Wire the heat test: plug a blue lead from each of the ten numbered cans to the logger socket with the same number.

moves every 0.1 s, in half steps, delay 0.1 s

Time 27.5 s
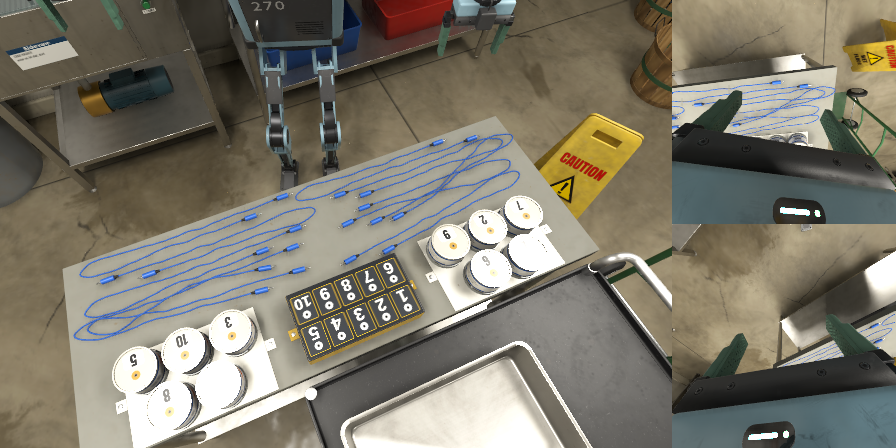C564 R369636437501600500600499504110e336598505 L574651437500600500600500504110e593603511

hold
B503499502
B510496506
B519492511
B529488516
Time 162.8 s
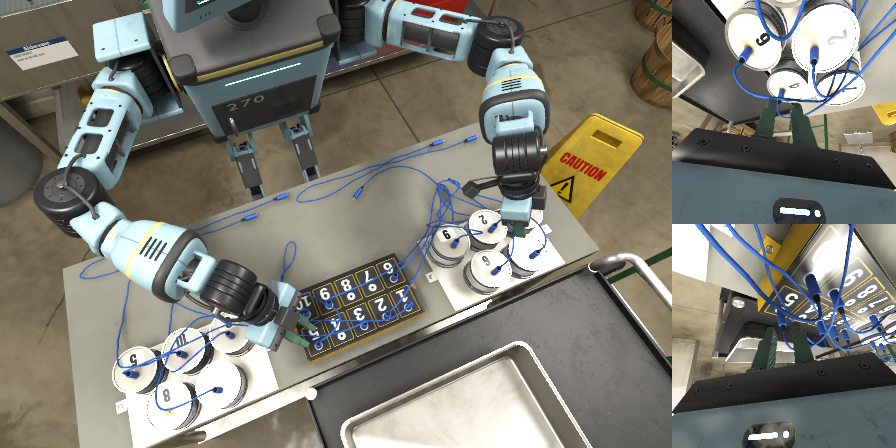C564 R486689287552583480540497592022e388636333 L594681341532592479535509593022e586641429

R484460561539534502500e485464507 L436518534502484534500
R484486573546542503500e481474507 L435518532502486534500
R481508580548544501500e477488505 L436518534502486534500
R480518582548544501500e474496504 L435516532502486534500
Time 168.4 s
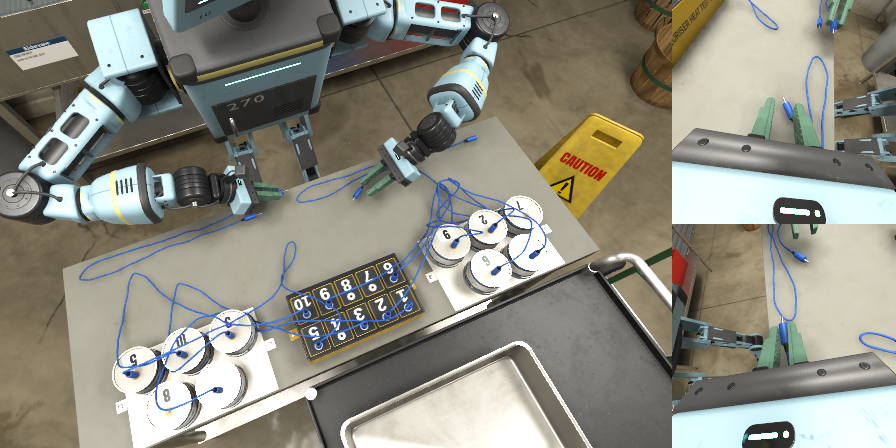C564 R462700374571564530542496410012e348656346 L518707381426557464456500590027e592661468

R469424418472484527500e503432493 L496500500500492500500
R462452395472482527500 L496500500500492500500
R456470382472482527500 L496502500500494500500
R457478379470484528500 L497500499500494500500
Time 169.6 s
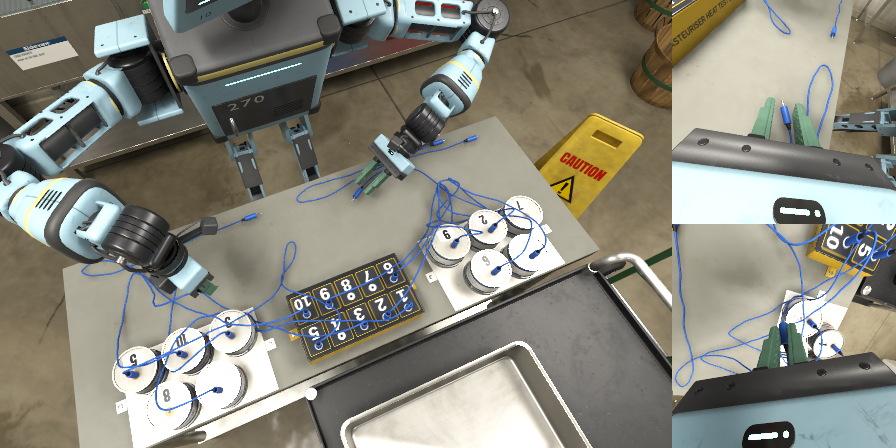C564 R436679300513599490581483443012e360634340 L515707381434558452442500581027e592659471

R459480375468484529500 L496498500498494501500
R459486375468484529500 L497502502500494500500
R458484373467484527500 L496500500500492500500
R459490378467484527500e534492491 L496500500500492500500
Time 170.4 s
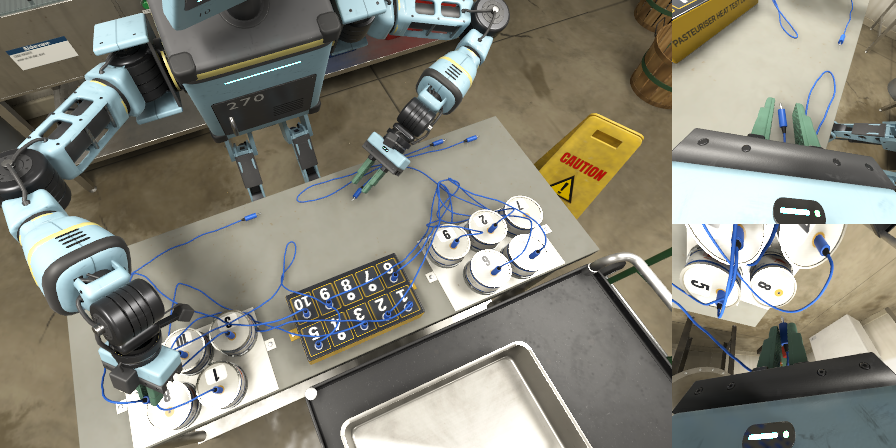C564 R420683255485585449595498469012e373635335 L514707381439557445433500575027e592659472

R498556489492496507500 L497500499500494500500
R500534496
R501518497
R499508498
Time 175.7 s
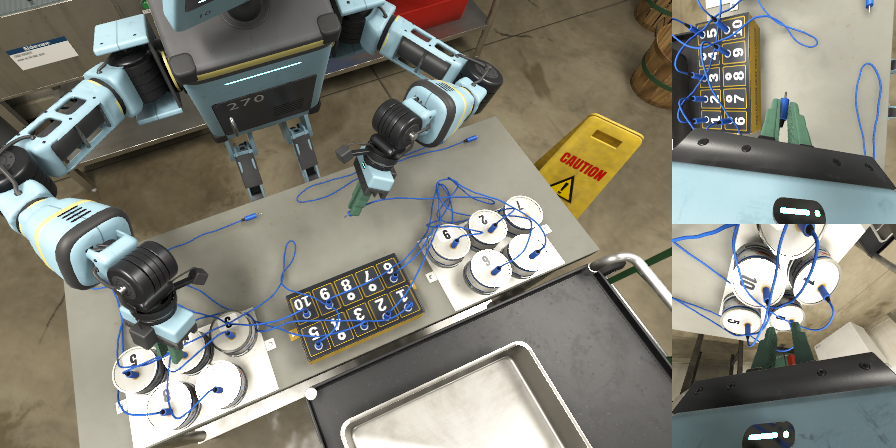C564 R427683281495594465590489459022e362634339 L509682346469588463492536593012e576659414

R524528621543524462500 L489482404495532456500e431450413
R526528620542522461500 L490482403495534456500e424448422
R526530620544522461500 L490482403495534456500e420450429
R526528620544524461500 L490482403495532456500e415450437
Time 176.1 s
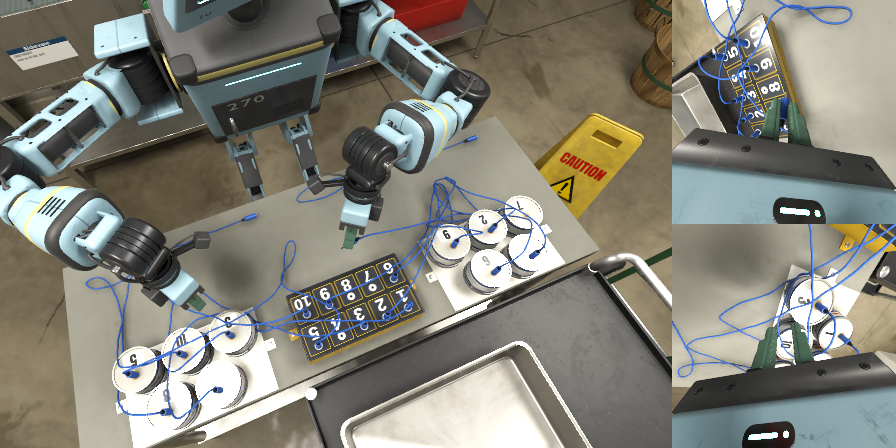C564 R432688308519598494577481439022e351640344 L506678325490594466528535589012e559648396

R526530620544524461500e444530534 L490484403495532456500e408452446
R526528620544524461500 L490482403495534456500
R527528622544524461500 L490488403495534456500
R527530622544524461500 L491504405495534456500
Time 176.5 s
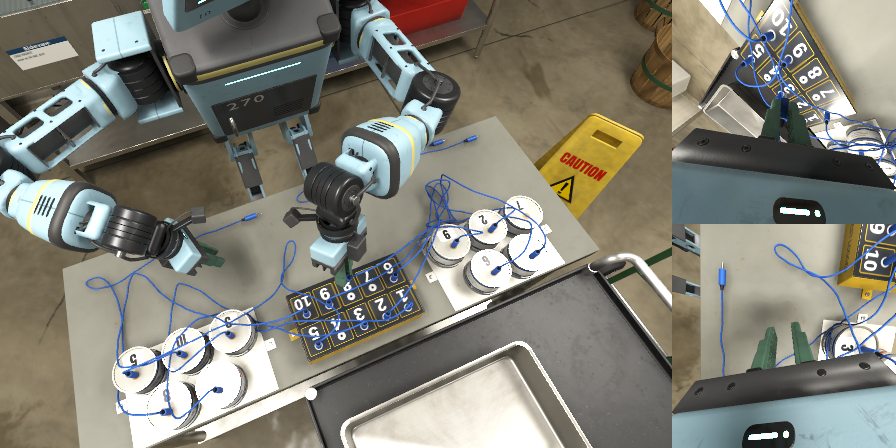C564 R438694334547586519559485421022e339647352 L503674304512592463559523577012e537639385

R527530617542522461500 L495536426494534459500
R524532609538520463500 L497570453493530462500
R520540586530516472500 L501578474494522471500
R514546557520512483500 L501564486497514483500
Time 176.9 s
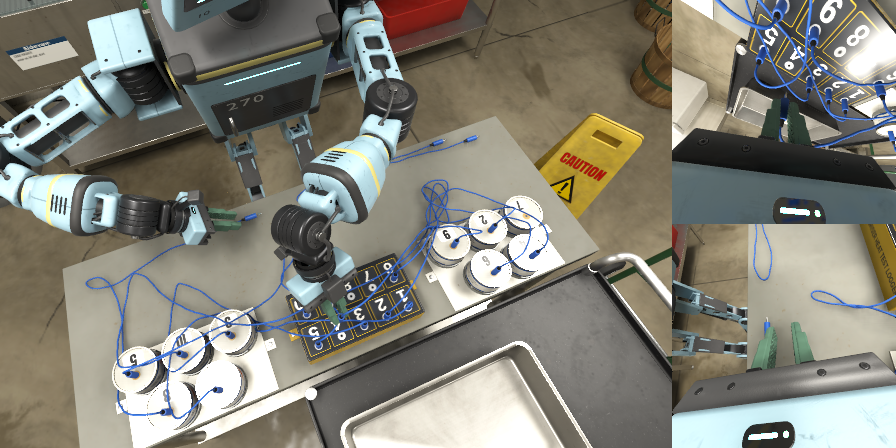C564 R443701358571563531543496410022e330654361 L502683291530584455580504560012e524643381

R509540530 L500544493500508493500
R503530512 L500528496
R500516504 L501514497e500500500
Re502496496 L500506500
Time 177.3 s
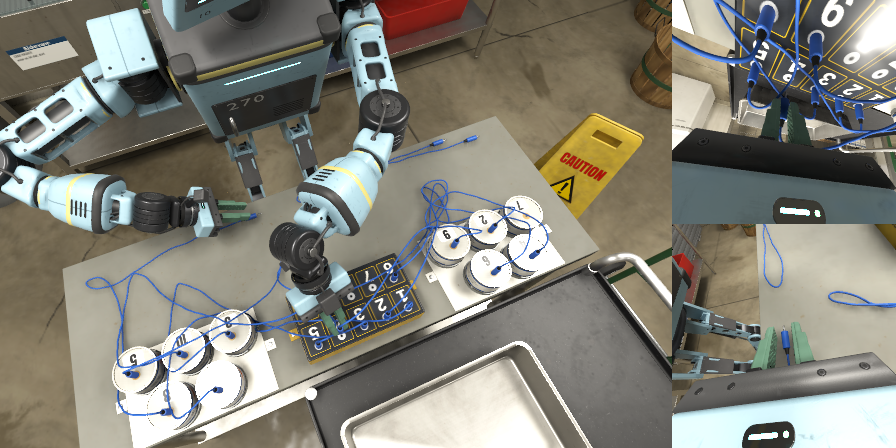C564 R444708364575558532539500408022e330657362 L502691289532583454583500556012e523646381

hold
hold
R501500502502500499500
R500500500
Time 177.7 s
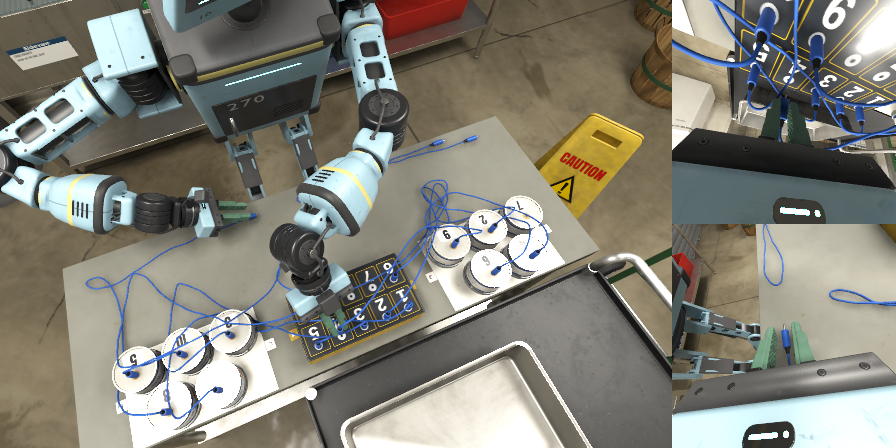C564 R444708364575558532539500408022e330656361 L502691289532583454583500556012e523646381

R500502500
R502514503 L503510501
R507528508 L506520499
R506532506 L505524497
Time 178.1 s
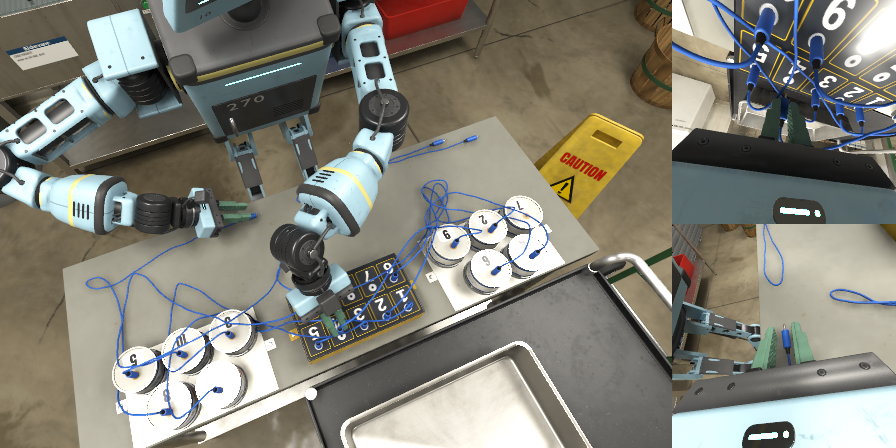C564 R445710365576557532539500408022e331657360 L502693289532583454583500556012e524647381

R501528502 L501520497
R500524500 L497518499
R500518500 L500516500
R500512500 L503514501
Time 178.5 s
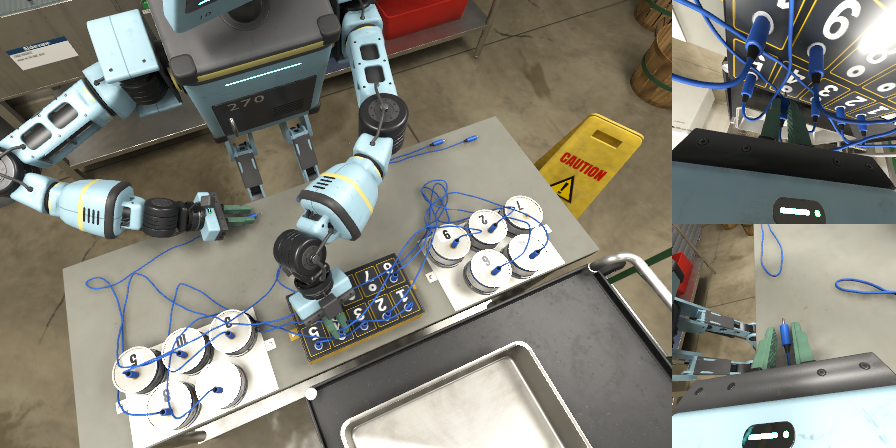C564 R445716365576557532539500408022e332659360 L502697289532583454583500556012e523649381

R500506500500500500478 L503512501
R500506500 L498512501
L498514501
L500514500
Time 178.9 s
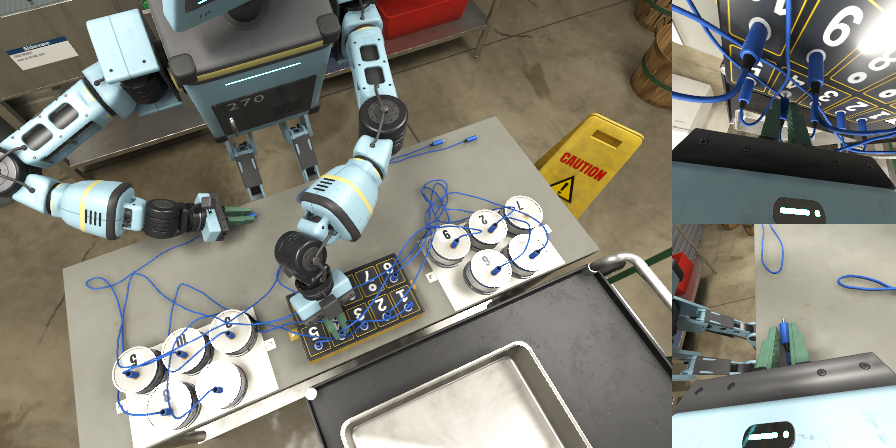C564 R445717366576557532539500408012e332659360 L503699289532582453583500556012e524650381

hold
hold
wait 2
L500516500
L500524500
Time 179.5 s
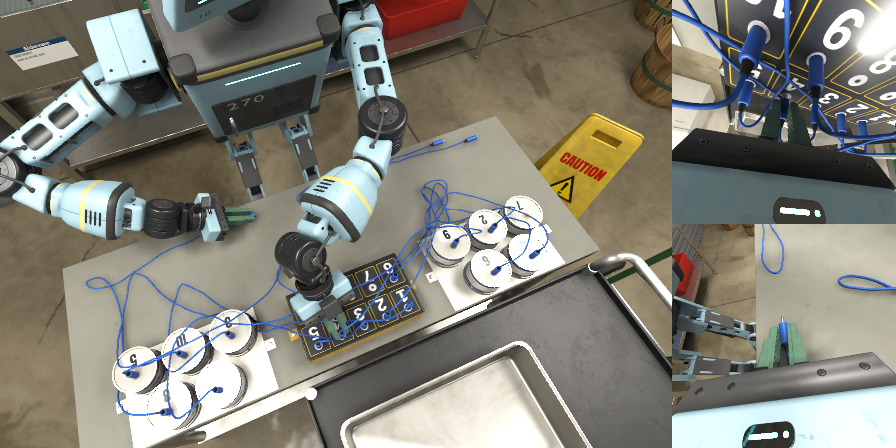C564 R445717366576557533539500408012e332659360 L503700289532582453583500556012e523651381

L501530502
L501534502
L501536502
L501536502
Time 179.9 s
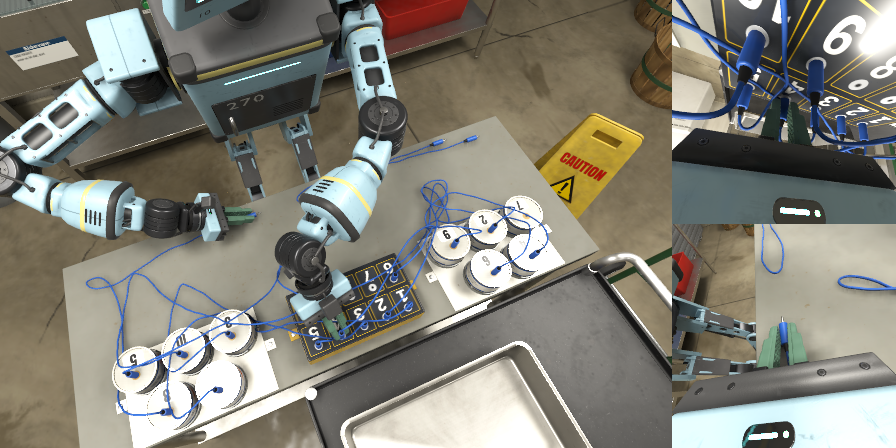C564 R445717366576557532539500408012e332659360 L503701289533581451583501557012e524651381

L503536501
L503534501
L503526501
L500514500
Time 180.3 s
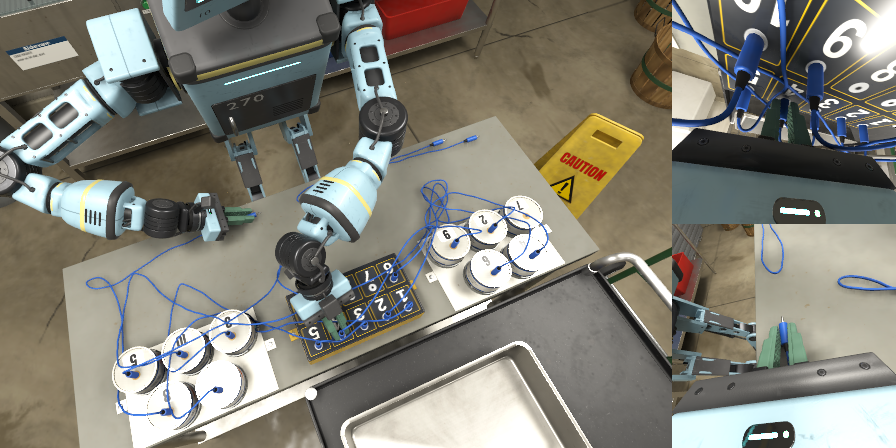C564 R445717366576557532539500408012e332659360 L503701289533581451583501556012e524652381

L499504498
L499496498
L499494498
hold
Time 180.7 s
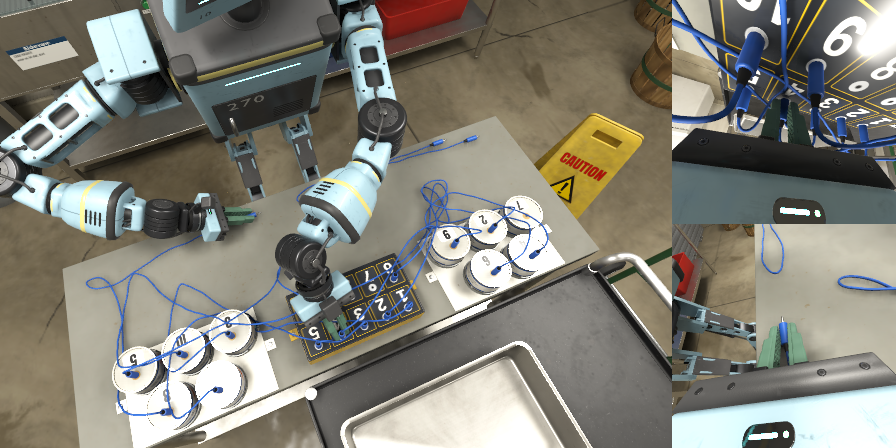C564 R445717366576557533539500408012e332659360 L503701289532583453583500556012e523652381

hold
R504498495 L499496498499500498510
R506488494
R508470493495498503500 L500502500
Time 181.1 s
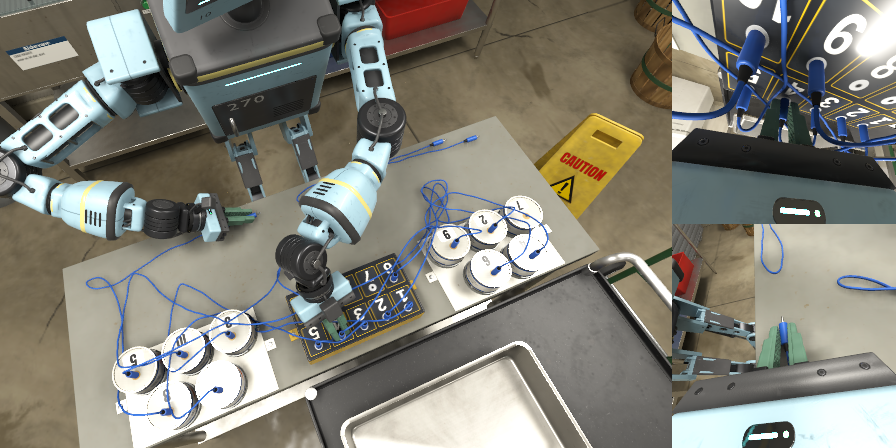C564 R446716365576557532539500408012e332659359 L503700288532582453582500557022e523651381

R510454489492496507500 L499504503
R513440487486492511500 L497492507
R515434486479488515500 L496474512
R518432484475484517500e535460462 L492446521e521464504
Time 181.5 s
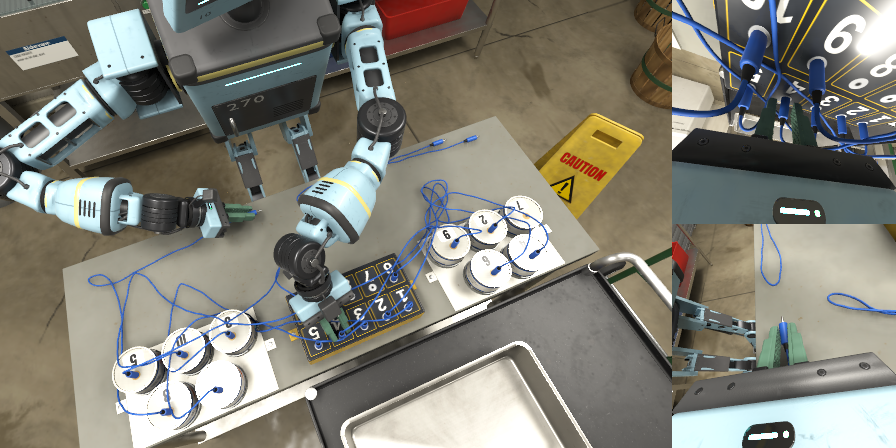C564 R448705363570564530544495410012e335654356 L502699289532582453583499556022e524650381

R522436482475484520500 L489428532501500502503e529452506
R530444472475484520500 L505422551504504500500e549450512
R539454464474484518500 L526434571512510497500
R551466460475484517500 L546466587525518494500
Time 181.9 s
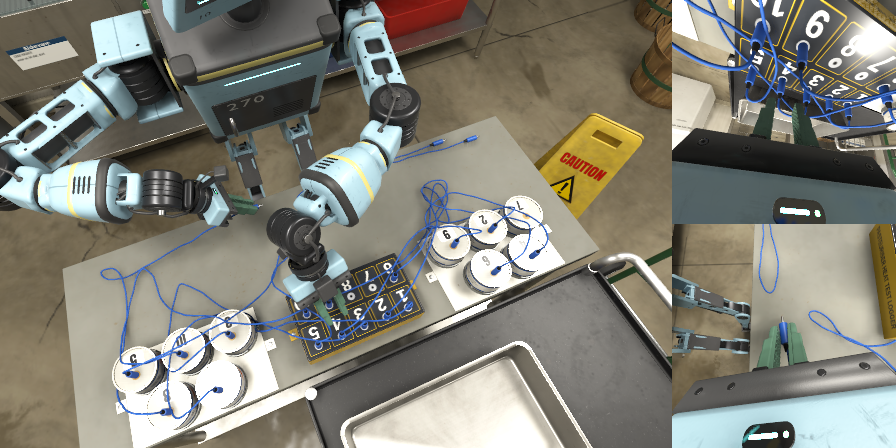C564 R454692358556579525556486418012e348644345 L502683298532583455584498555025e535639384

R553474456476486519500 L556502600537526492500
R554478453474486518500 L560518606541532491500
R554480453474484518500 L558520607543532490500e573494540
R553480456475484517500 L556520608545532489500e565492542
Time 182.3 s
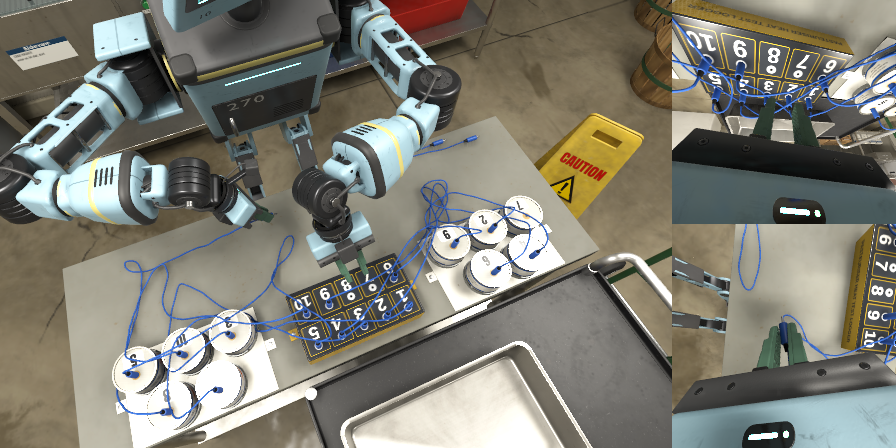C564 R465686348542590514568479429012e368637337 L514683320529591471592481534025e553638393

R553480456475484517500 L558520607545532489500e557494540
R552480454474484518500 L558520607545532489500e556484546
R552482454475484520500 L559522609545534489500e546466545
R553480456474486518500 L558518607544534487500e541452548
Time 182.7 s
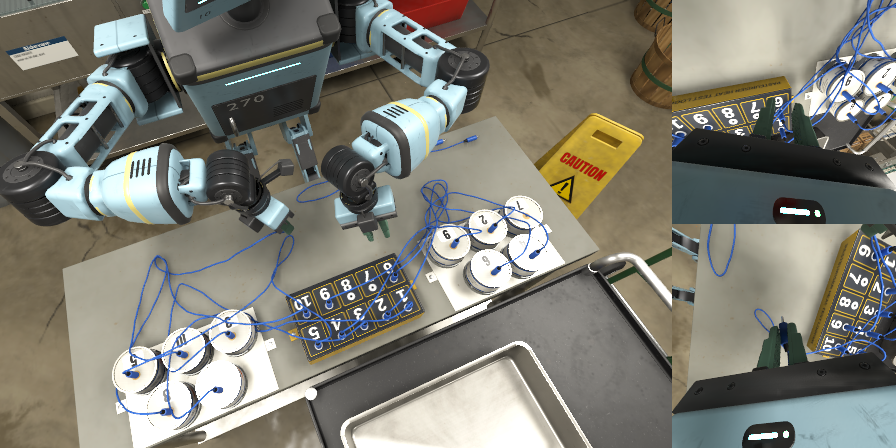C564 R477682338528596501579478443012e387629334 L526687344533594493594467502025e565633403

R553480456474486518500 L558520607545532489500e535456546
R552482454475484517500 L558520607545532489500e531462544
R554480453475484517500e541486506 L558518607543532490500e524458544
R553482456474484518500e580476519 L558520607543532490500e521466543
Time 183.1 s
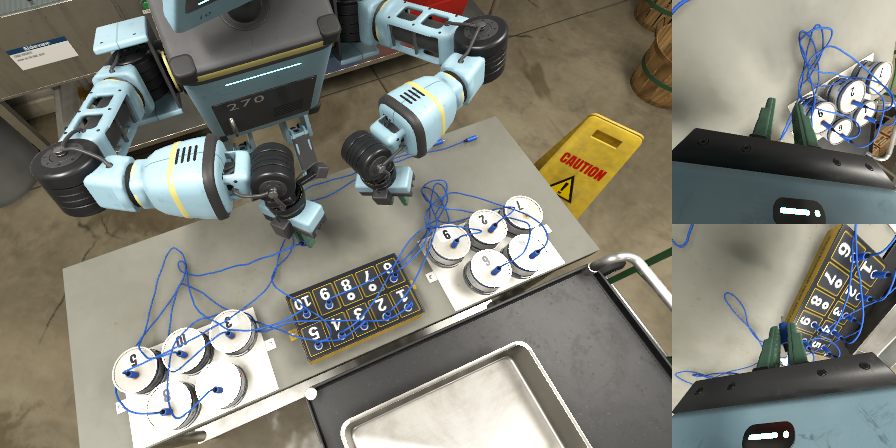C564 R489678327515598485588480457012e405624336 L539691367542590513587464467025e572624413

R553484456475484520500e588472529 L558520607545532489500e527486540
R555484455475484520500 L559520609545532489500
R553492456474484518500 L558518607543532490500
R546516460474484518500 L557518606542532488500
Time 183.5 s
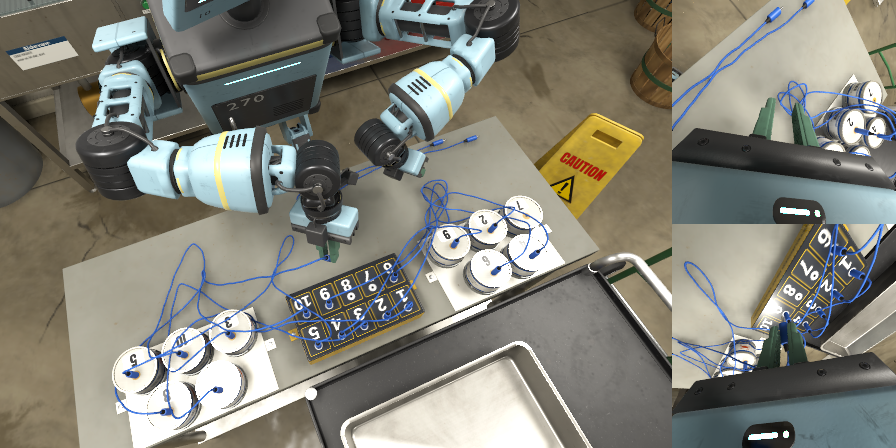C564 R500674317504594467595487472012e424620343 L552695391554579528573473437025e578624422

R537542468475484517500 L557518606542532488500e529514543
R524560481475484517500 L556520604542532488500e525514541
R514564489476486515500 L553522599539528491500
R508558493481490511500 L541530578528520492500
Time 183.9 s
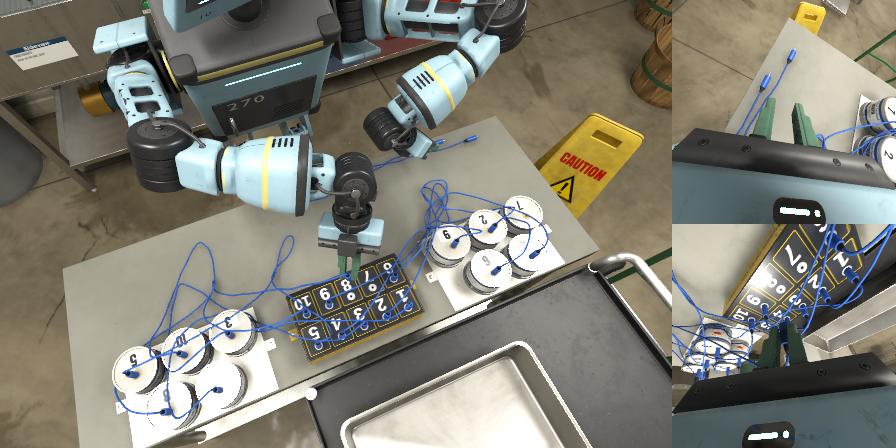C564 R507683311496586450599496486012e434626346 L564699414568564536552491415025e584628432

R504546495489494509500 L528540553517514494500
R502532496e512512504 L515536528
R502518499e504504502 L507524512
R500508500 L502512503500500500500
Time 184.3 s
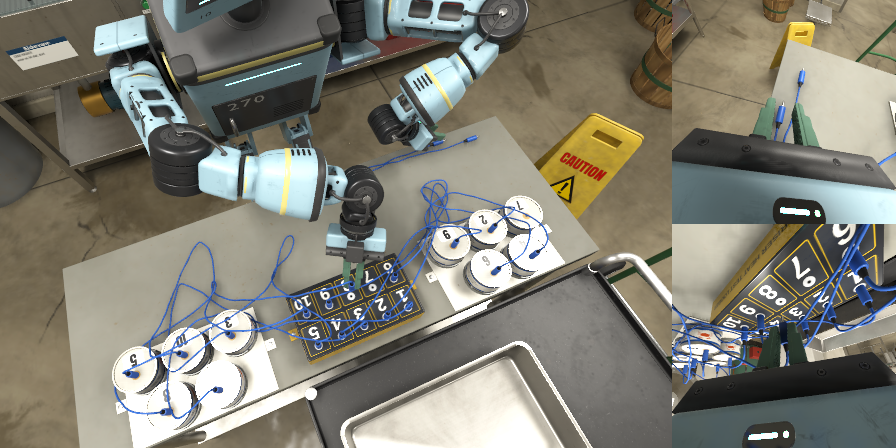C564 R508692310494582444599500490012e437629347 L570706424573557536545499411025e586632434

R500504500
L500502500
hold
R500502500 L500502500
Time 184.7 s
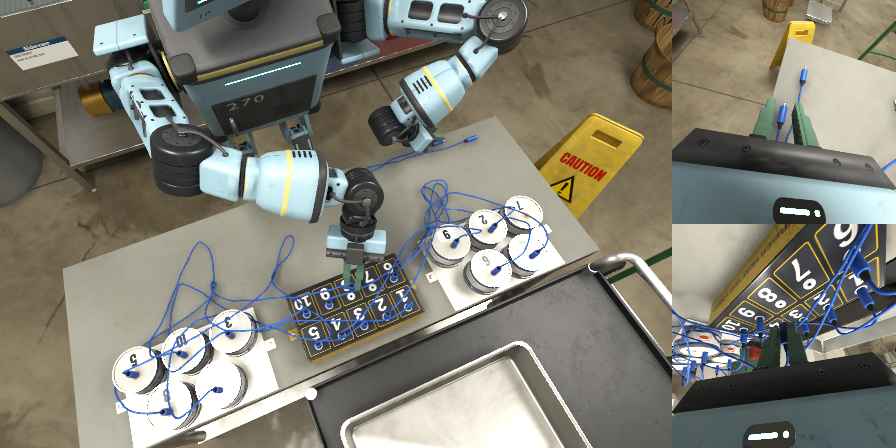C564 R508693310494582444599500490012e437629347 L570707425573557536545500411025e586633434

R501510497 L506514499500498500500
R499520494 L511530498
R500524496 L509534499500498500500
R501520497 L502528499
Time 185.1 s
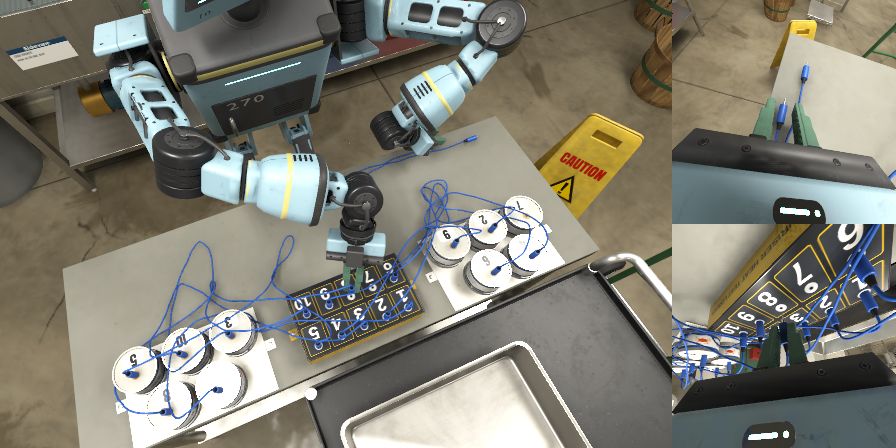C564 R508696309494583444599500490012e437631346 L572713424573557538546500411025e587636433

R502516499 L499522498
R500514500 L500516500
R500514500 L500512500
R500512500 L500510500501500502476
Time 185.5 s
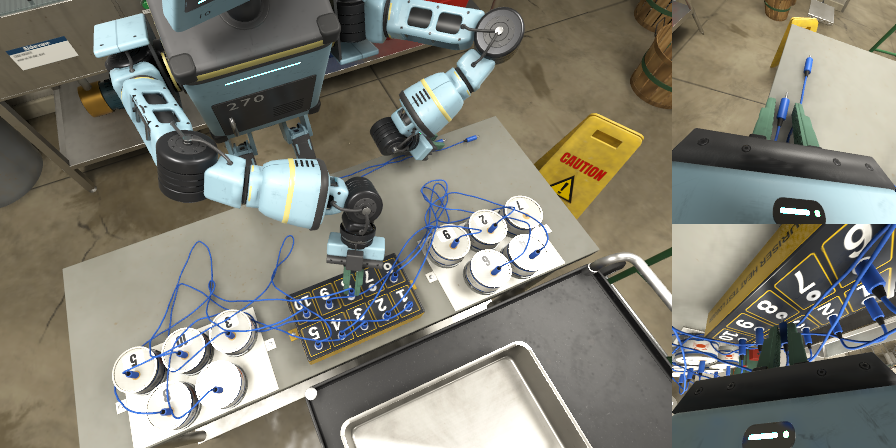C564 R508700309494583444599500490012e438633346 L571716424573557537546499411025e586638431

R502512499 L501510502
R503512501
R501512502
R500510500
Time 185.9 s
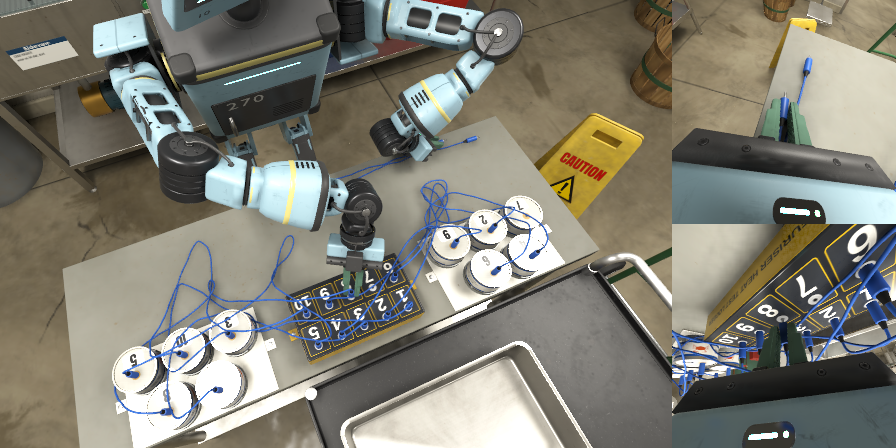C564 R508701309494582443599500489012e438634346 L572716424574556537546498411012e586638431

hold
hold
hold
hold
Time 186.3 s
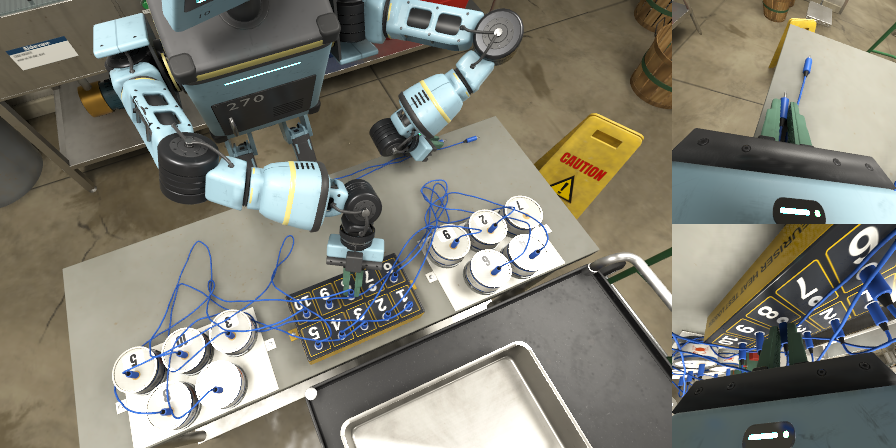C564 R508701309494582443599500490012e438634346 L572716424574556537546498411012e586638431

R501512502
R501520502
R498528501e502510499
R498532501e502510499
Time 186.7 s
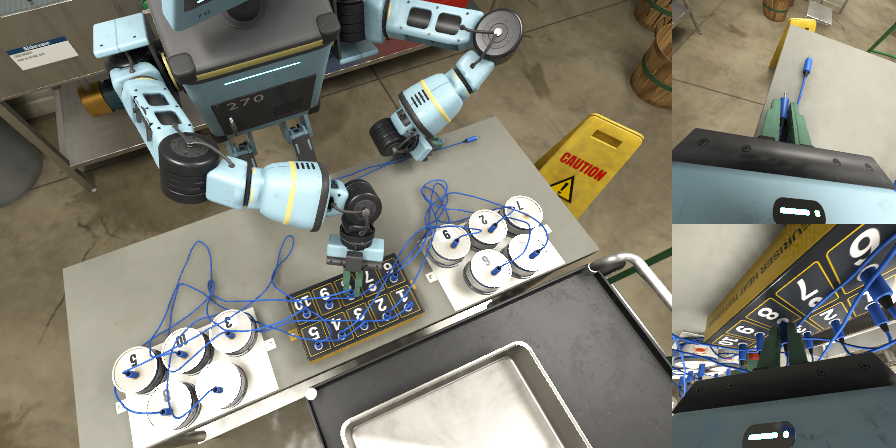C564 R508702309494581442599499490012e438635346 L572716424574556537546498411012e586638431

R498534501
R498528501
R497530502
R498528501
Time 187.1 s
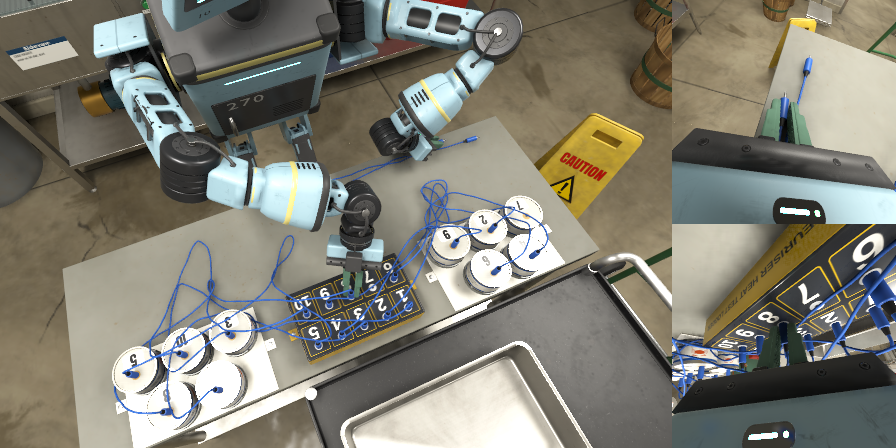C564 R508703309495581441599499490012e438635346 L572716424574556537546498411012e586638431

R498520501
R500512500
R500502500
R502494499
R503492501
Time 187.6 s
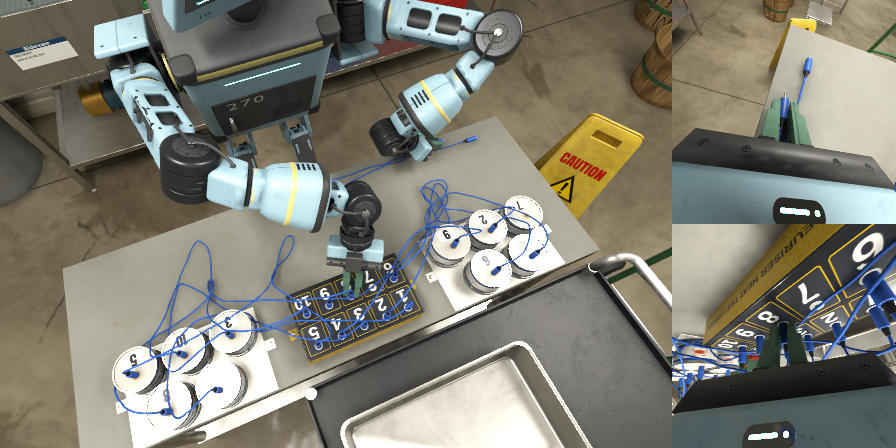C564 R508703309494582443599500490012e438635346 L572716424574556537546499411012e586638431

hold
hold
R501494502499500498510 L501500502
L503486498
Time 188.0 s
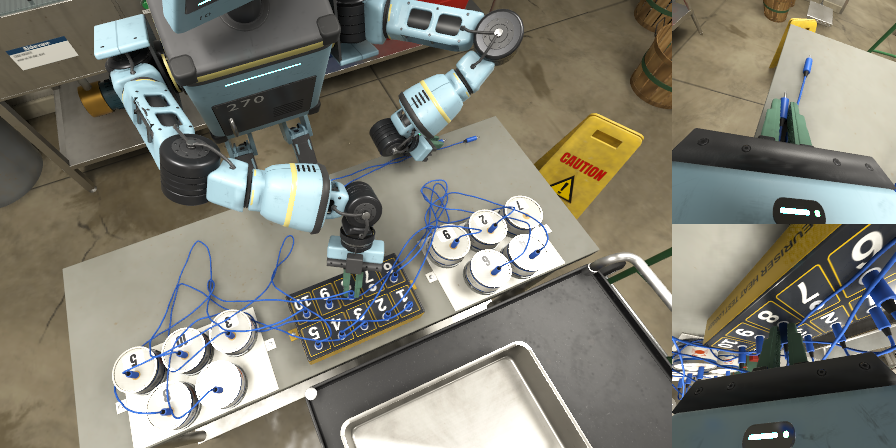C564 R508703309494583444599500490012e438635346 L572716424574556537546499411012e586638432

R501500502 L506460491494496506500e508466533
L511434484486492508500e514452557
R500492507 L514418477477486516500e518450595
R500474516 L520412471467480522500
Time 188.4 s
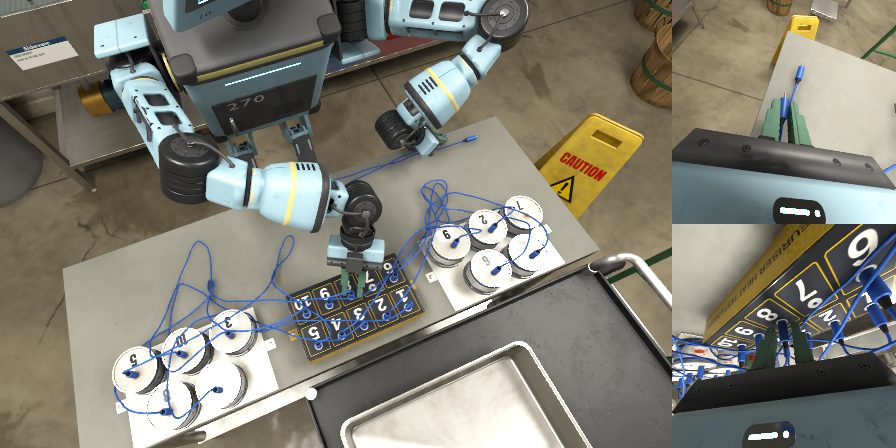C564 R508702309495583444599499490022e438634346 L573705421568563536550496413012e589629445

R499448526 L530422456462478526500e514498608
R497426534 L541438440460478527500e510516585
R493410542e486438508 L550454428460476527500
R479404543e475432508 L552466419460476527500e504516533
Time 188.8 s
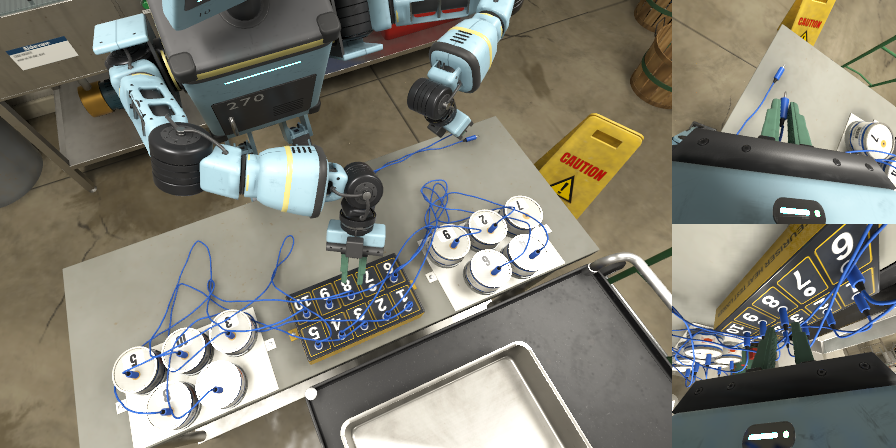C564 R508689316495583444599499490022e435624347 L581689410548584524566484426012e591629464

R451406532498498501500 L552470417459476525500e504520519
R423432519 L552476419460476527500
R401450499 L552472417458476528500
R387474487 L552474417457476526500
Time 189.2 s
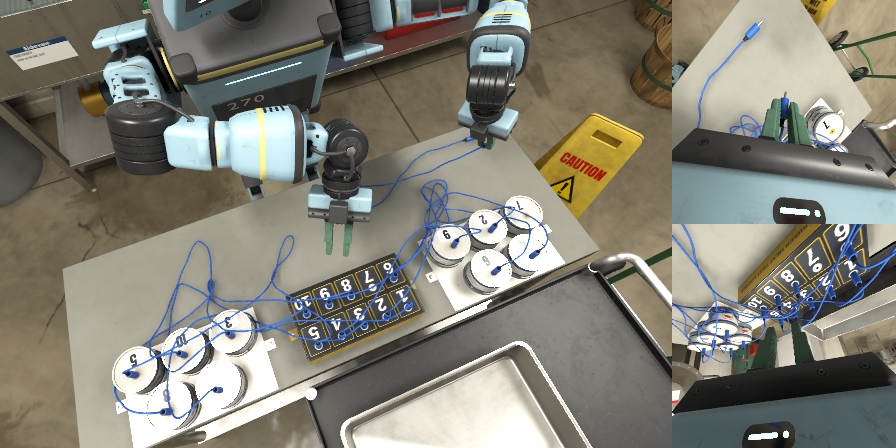C564 R496670322495582443600499491022e420611345 L592682392526597503582480446012e592632466

R381482481e384480479 L552474417457476526500
R379486482e381482488 L552474417457476526500
R379486482e379492494 L552476417458476528500
R379484482500502500500e379498501 L552486419460478527500
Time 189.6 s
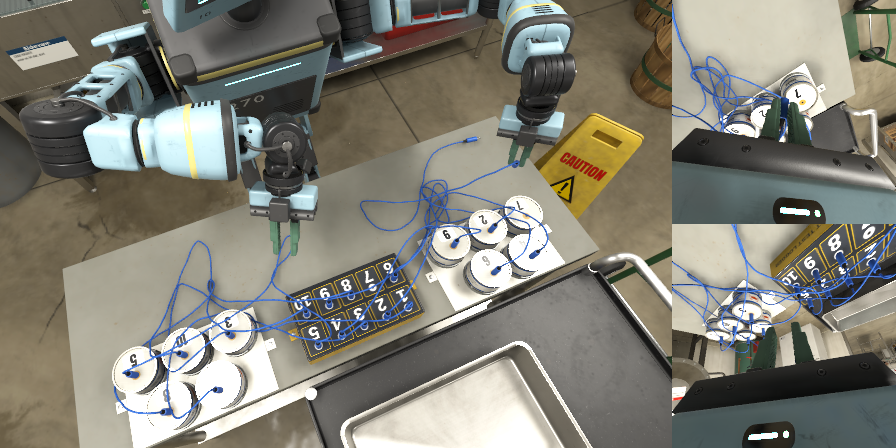C564 R470666319495582443600500491022e394608342 L604676374507597475594485468012e592633463

R381486481e380502510 L542520430459478525500
R387488484e387508517 L531556446461478524500
R406490487 L520570471472482519500
R428488490 L509562488484490512500
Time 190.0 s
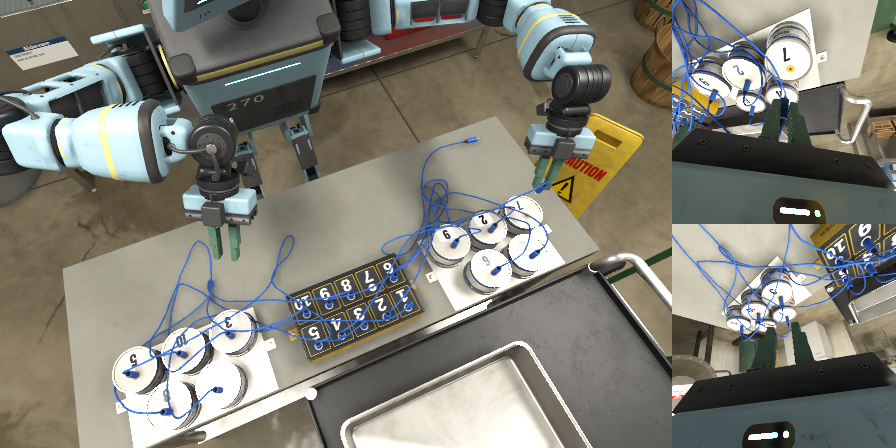C564 R445663315495583444600499490022e369610345 L613681361496586449599497487012e593638463

R451492492 L501546495491496505500
R469498495 L498532497e502502499
R486500497 L499516498
hold
